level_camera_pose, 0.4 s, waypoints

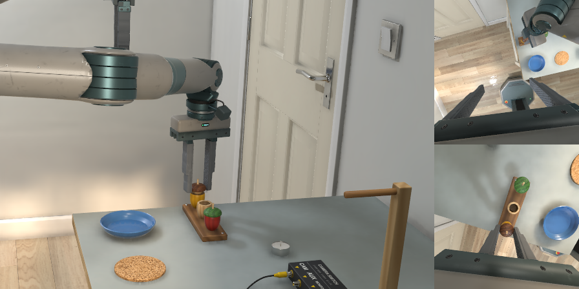R -14 603 1553, 0 100 0, -90 0 -45, 38. L -205 325 1653, 0 100 0, 19 0 -98, 128. Camera 673, 2 31 95, 100 -5 0
R497651638500600500410500455038 L449581663500600500519500402128

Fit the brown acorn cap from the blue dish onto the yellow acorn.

R497654638500600500410500455028
